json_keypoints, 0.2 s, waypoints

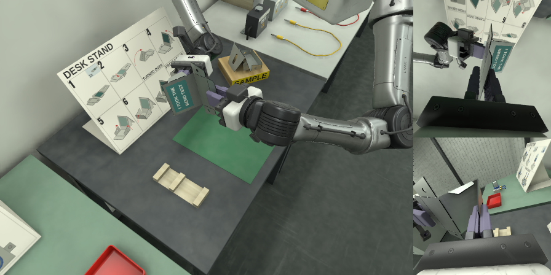R 606 105 267, 84 55 5, 54 -80 -27, 1. L 569 214 298, 19 -94 -28, 98 21 -5, 13. Camera 842 590 779, -32 -49 -81, -83 55 0
{"right": {"points": [505.6, 39.7, 260.2, 600.4, 113.4, 269.3, 611.5, 96.9, 263.8]}, "left": {"points": [547.0, 326.9, 330.8, 585.4, 217.2, 297.0, 553.2, 210.3, 298.6]}}

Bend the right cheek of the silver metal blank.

{"right": {"points": [505.7, 39.5, 260.4, 600.7, 112.9, 269.5, 611.5, 96.9, 264.1]}, "left": {"points": [547.6, 326.3, 331.0, 579.5, 215.1, 297.5, 559.9, 211.0, 298.5]}}
